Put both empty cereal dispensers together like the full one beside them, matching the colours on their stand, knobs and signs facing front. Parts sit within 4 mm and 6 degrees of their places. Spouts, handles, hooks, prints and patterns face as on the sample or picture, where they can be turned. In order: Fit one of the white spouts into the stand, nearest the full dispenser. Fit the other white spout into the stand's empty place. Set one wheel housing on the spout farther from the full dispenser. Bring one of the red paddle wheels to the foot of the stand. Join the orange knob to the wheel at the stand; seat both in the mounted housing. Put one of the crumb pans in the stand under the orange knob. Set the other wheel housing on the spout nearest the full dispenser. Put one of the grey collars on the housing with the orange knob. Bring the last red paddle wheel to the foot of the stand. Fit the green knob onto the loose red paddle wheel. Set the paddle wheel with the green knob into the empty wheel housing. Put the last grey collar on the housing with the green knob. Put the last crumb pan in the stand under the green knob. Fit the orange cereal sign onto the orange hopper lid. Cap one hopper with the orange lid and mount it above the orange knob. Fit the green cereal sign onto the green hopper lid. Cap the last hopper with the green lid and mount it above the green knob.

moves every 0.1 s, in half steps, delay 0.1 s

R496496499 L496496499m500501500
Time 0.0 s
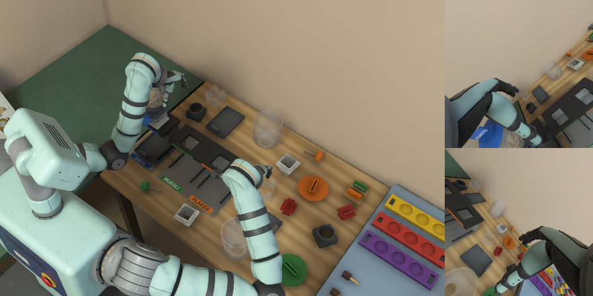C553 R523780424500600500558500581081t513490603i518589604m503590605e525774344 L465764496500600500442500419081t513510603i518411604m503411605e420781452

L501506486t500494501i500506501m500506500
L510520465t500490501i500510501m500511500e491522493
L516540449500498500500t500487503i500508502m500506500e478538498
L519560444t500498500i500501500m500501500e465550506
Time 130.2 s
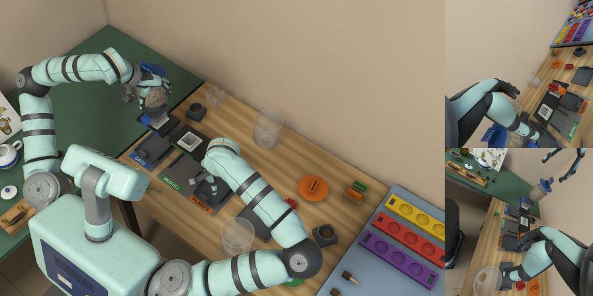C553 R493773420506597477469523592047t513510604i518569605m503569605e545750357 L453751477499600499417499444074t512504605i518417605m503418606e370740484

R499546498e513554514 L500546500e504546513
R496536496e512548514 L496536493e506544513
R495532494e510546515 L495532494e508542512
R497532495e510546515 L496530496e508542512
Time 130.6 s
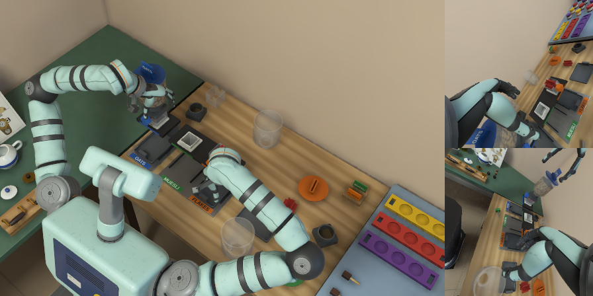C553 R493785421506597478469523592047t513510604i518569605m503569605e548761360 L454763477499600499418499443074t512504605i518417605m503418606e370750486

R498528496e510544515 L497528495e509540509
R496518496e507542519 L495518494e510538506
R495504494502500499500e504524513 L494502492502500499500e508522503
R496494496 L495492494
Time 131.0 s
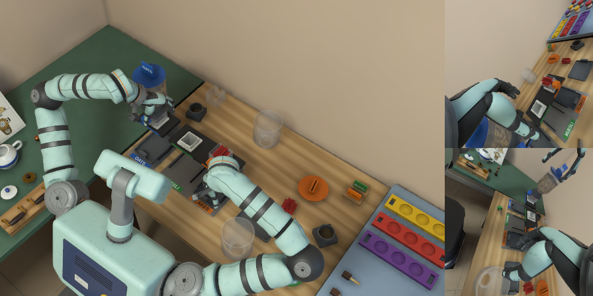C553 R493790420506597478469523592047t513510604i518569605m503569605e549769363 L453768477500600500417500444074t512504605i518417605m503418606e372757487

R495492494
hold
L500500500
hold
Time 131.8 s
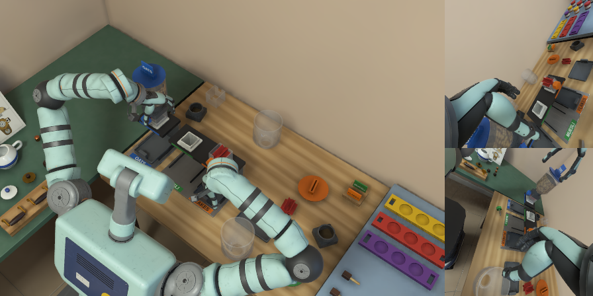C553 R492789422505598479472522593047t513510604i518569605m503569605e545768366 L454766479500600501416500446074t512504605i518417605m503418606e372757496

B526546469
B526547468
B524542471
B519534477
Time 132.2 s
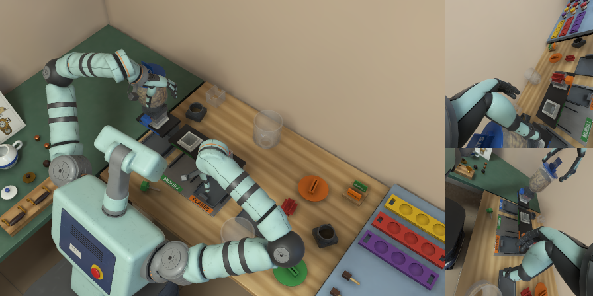C553 R486790439504597477482523596047t513510604i518569605m503569605e535768374 L454767500500600500411500455074t512504605i518417605m503418606e376757520

B512523484
B505510493
hold
hold
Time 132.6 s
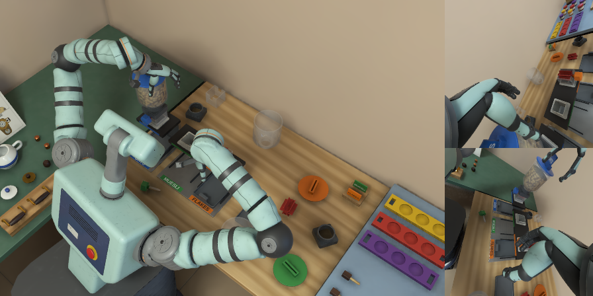C553 R485789443503597477485523596047t513510604i518569605m503569605e532768376 L455767505500600500409500458074t512504605i518417605m503418606e377756528

hold
hold
hold
hold
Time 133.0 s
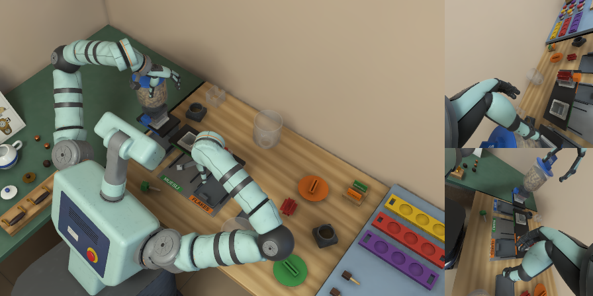C553 R486790442503597477484523596047t513510604i518569605m503569605e532768377 L455767504500600500409500457074t512504605i518417605m503418606e377757528

hold
hold
hold
L486472505504508502500
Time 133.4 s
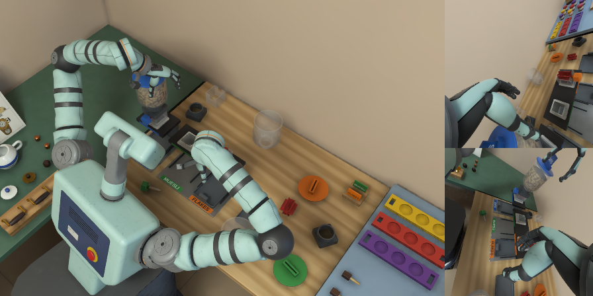C553 R486790442503597478484523596047t513510604i518569605m503569605e532768377 L455767504500600500409500458074t512504605i518417605m503418606e377757528

L473446514508514504500
L470434537512520503500
L471434563515526504500
L483454589518528504500
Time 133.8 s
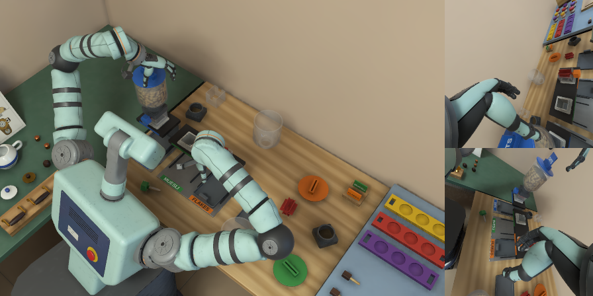C553 R486790442503597478484523596047t513510604i518569605m503569605e532768377 L450756511498600507405500469074t512504605i518417605m503418606e375756527

L497482608518526504500
L510510613518526504500
L519532609518528502500
L525548600520528500500
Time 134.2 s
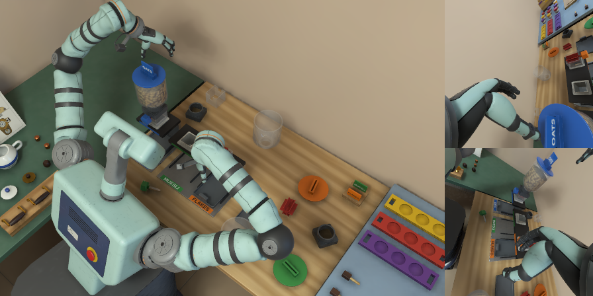C553 R486790442503597477484523596047t513510604i518569605m503569605e532768377 L451755538498598522400500493074t512504605i518417605m503418606e378763532

L531558594520526500500
L535568586519526499500
L537576579518526497500
L539580571518526497500
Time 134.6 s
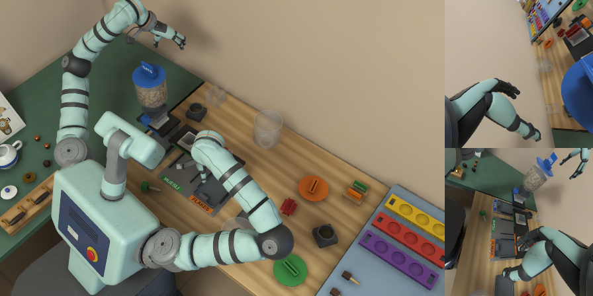C553 R486790442503597478484523596047t513510604i518569605m503569605e532768376 L459771558505594534401500514074t512504605i518417605m503418606e381776538

L540584565518526497500
L540590560516524496500
L543594553515524494500
L544596547515524494500
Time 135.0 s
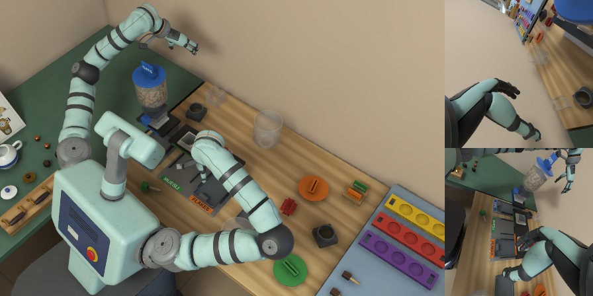C553 R486790442503597478484523596047t513510604i518569605m503569605e532768376 L468789571514590542405500530074t512504605i518417605m503418606e384790542

L543598543515524494500
L543600536514522495500
L543602528513522493500
L542604521513520493500
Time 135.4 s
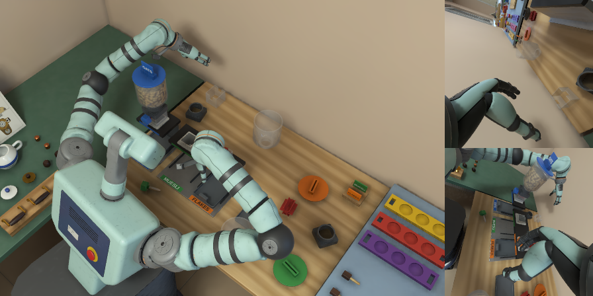C553 R486790442503597477484523596047t513510604i518569605m503569605e532768376 L480814582527583548413500549074t512504605i518417605m503418606e390805542

L541606515513520493500
L538598505511518492500
L533588498508514494500
L525574494506510495500
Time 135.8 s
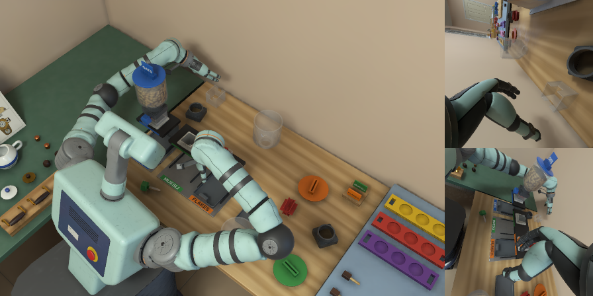C553 R486790442503597477484523596047t513510604i518569605m503569605e532768376 L488835584537579550420500559074t512504605i518417605m503418606e396819540

L519556492505506496500
L510528493
L504506495502502499500
hold
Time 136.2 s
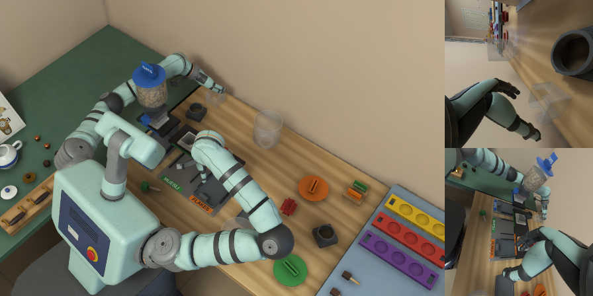C553 R486790442503597477484523596047t513510604i518569605m503569605e532768376 L492845584540577550422500563074t512504605i518417605m503418606e397823539

hold
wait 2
L498494497
hold
hold
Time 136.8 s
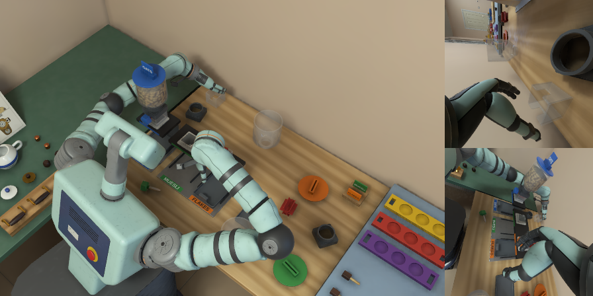C553 R486790442503597477484523596047t513510604i518569605m503569605e532768376 L492845583541576550422500563074t512504605i518417605m503418606e397823539

hold
Le502486503
Le497470507
L499494498500500500500e497466507
Le500466507
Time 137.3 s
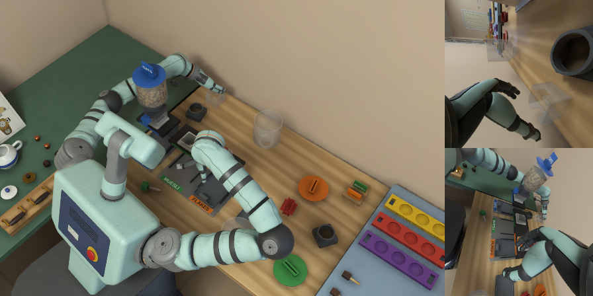C553 R486790442503597477484523596047t513510604i518569605m503569605e532768376 L492845583541576550422500563074t512504605i518417605m503418606e395818540

Le499466506
hold
Le506490501
hold
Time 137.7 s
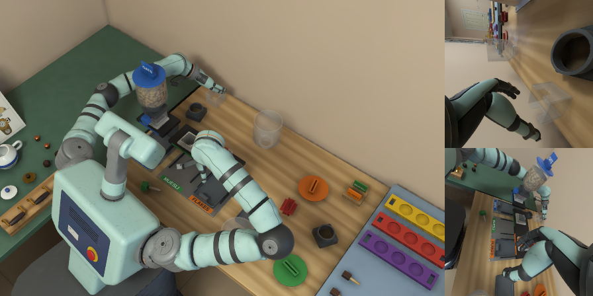C553 R486790442503597477484523596047t513510604i518569605m503569605e532768377 L492845583541576550422500563074t512504605i518417605m503418606e394812542

hold
L498496497
hold
L499512496
L501536494
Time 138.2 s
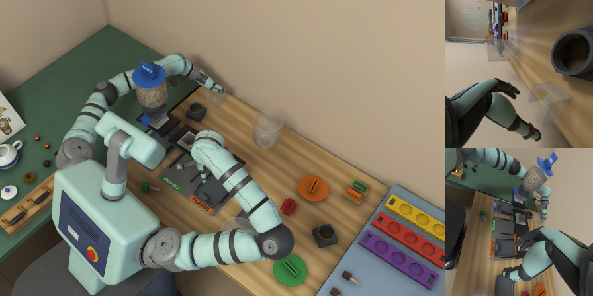C553 R486790442503597477484523596047t513510604i518569605m503569605e532768377 L492845583541576550422500563074t512504605i518417605m503418606e394813542

L502546496
L500540497
L499524496
L498506497
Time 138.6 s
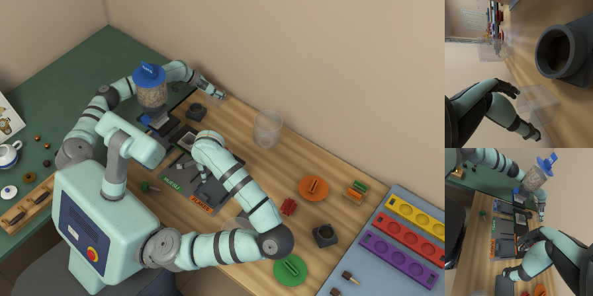C553 R486790442503597477484523596047t513510604i518569605m503569605e532768377 L492855583541577550422500563074t512504605i518417605m503418606e395818541

hold
Lt500501499i500501500
Lt500497500i500506501m500504500
Lt500496500i500506500
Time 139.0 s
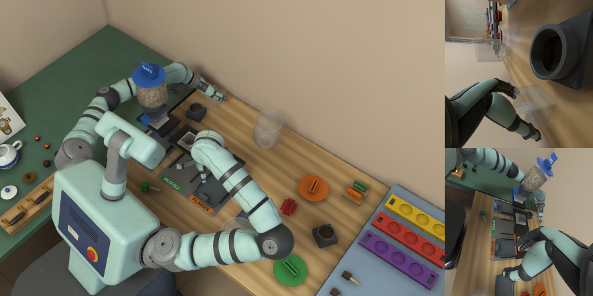C553 R486790442503597477484523596047t513510604i518569605m503569605e532768377 L492856583541577550422500563074t512504605i518418605m503418606e395818541

Lt500495500i500505500m500504500
Lt500496500i500503500m500504500
Lt500496500i500505500m500505500
Lt500496500m500505500
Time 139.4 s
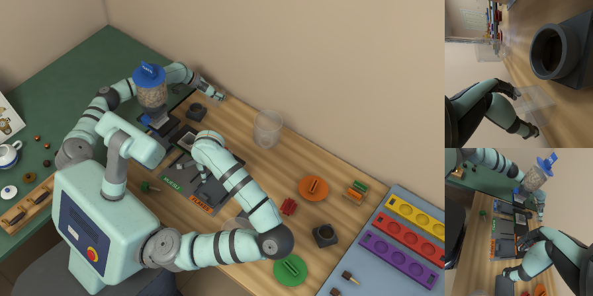C553 R486790442503597477484523596047t513510604i518569605m503569605e532768377 L492856583541577550422500563061t512498605i518425606m504424606e395818541

Lt500496500i500504500m500505500
Lt500496500i500505500m500505500
Lt500501500i501500500m500505500
Lt500498500i500501500m500501500
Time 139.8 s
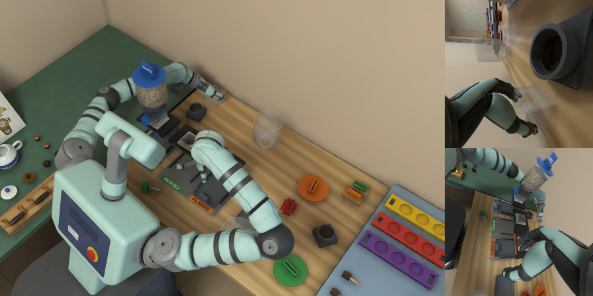C553 R486790442503597477484523596047t513510604i518569605m503569605e532768377 L492856583541577550422500563056t513497605i518428605m504429606e395818541

Lt500492500i500503500
Lt501487500i500507500m500502499
hold
Li500508500m500505499
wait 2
L496466498
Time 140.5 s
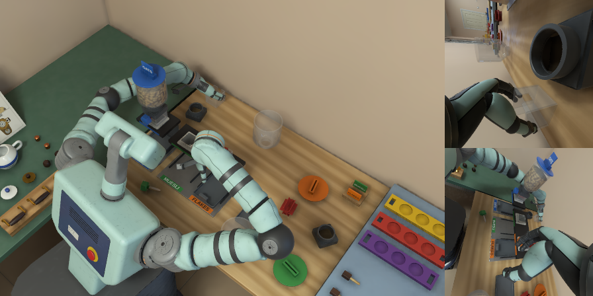C553 R486790442503597477484523596047t513510604i518569605m503569605e532768377 L492856583541577550422500563054t513495605i518429606m504428605e395818541

L492434496
L488410494
L482392496e494446505
L478384496e492442503
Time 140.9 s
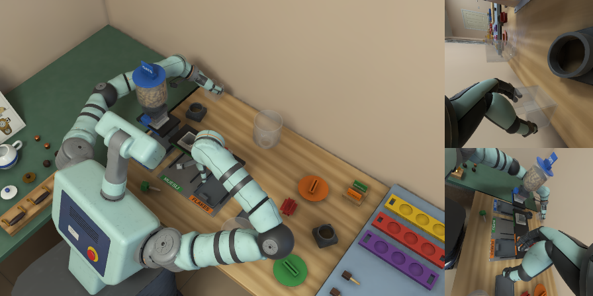C553 R486790442503597477484523596047t513510604i518569605m503569605e532768376 L491841583541576550422500563054t513495605i518429606m504429605e392808542

L475380496e494444502
L472382495
L471380494
L469380488t499489499
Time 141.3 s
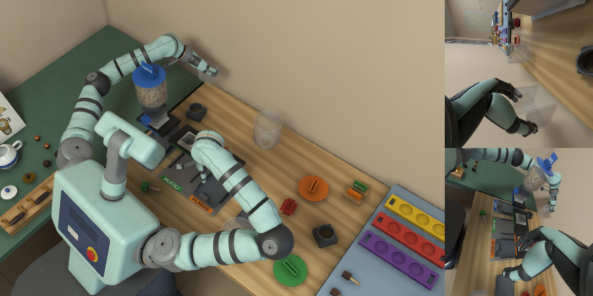C553 R486790442503597477484523596047t513510604i518569605m503569605e532768377 L485815582541576550422500563054t513495605i518429606m504429605e389796542

L466380480
L466384470
L468388462e495444489
L469394446
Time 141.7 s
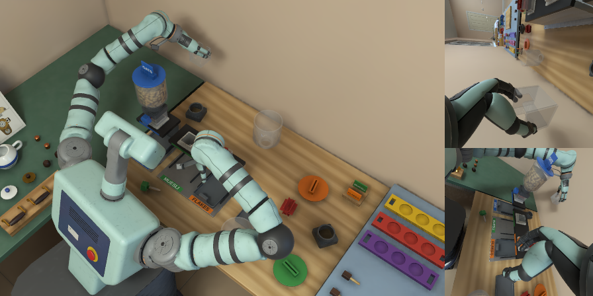C553 R486790442503597477484523596047t513510604i518569605m503569605e532768376 L478789577541576550422500563054t512495604i518429606m504429605e386784540

L468402432
L472418417t501488500
L479434402
L485454390
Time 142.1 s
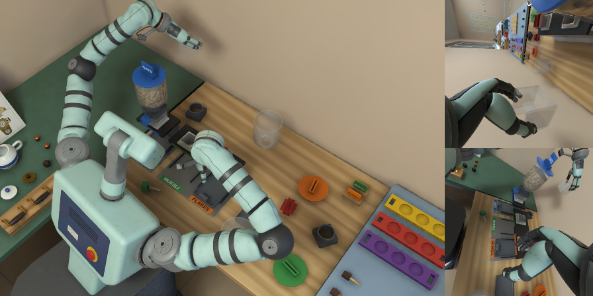C553 R486790442503597477484523596047t513510604i518569605m503569605e532768376 L471769561541576550422500563054t512495604i518429606m504429605e380775538

L489472382
L494490379500500500500e483480490
L497506376
L500522380497500500500
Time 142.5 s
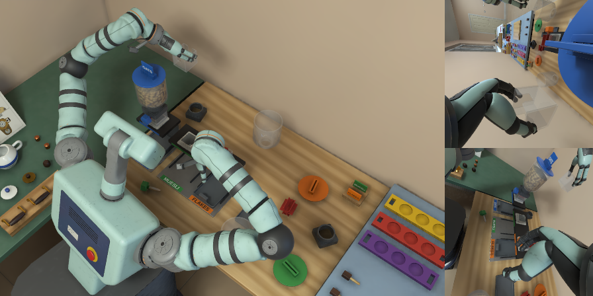C553 R486790442503597477484523596047t513510604i518569605m503569605e532768377 L469765535540576551422500562054t512495604i518429606m504429605e375770535

L500534384
L500544394
L499550407498502501500
L497550428
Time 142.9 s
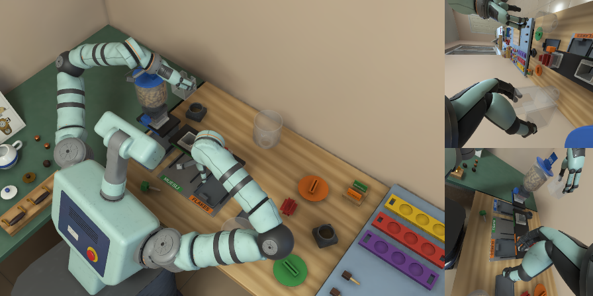C553 R486790442503597477484523596047t513510604i518569605m503569605e532768377 L469773511540576551421500562054t512495604i518429606m504429605e376769534

L495546449
L496528474
hold
L498498497
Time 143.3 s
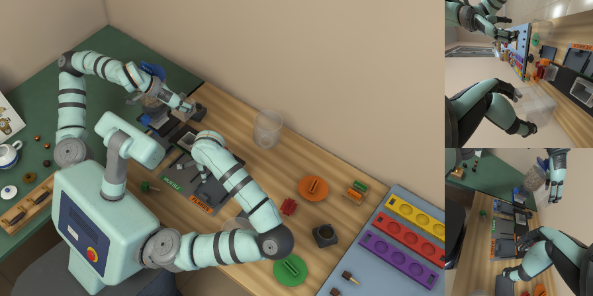C553 R486790442503597477484523596047t513510604i518569605m503569605e532768377 L469782502540576551422500562054t512495604i518429606m504429605e377769535

hold
R498496497
R496484495e499490498 L498484497e502494499
R494468495502500499500e493470493 L494464495502500499500e500480497
